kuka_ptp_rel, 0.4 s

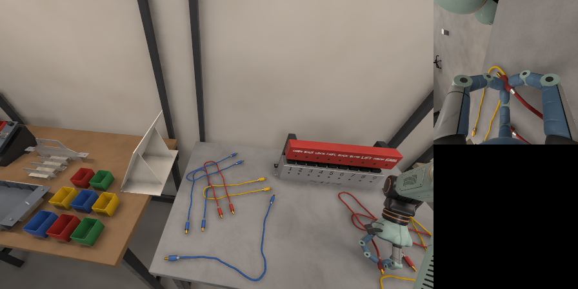R joints 32 46 91 -11 74 -14, 297 -270 904, -61 12 -78, 76 -18 -63, 11, tips 0 -11 128, 14 6 131, -14 6 131. Torso joints 301. Base. Camera 54 222 1561, 75 11 -66, 14 -99 0

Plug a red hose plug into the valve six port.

PTP_REL {A1 -0.19, A2 -3.37, A3 5.68, A4 12.73, A5 0.02, A6 15.42}
GRIP(0.0)
SET_thumb({thumb_x 0.0, thumb_y -0.7, thumb_z 1.1})
SET_middle({middle_x 1.1, middle_y 0.4, middle_z -0.5})
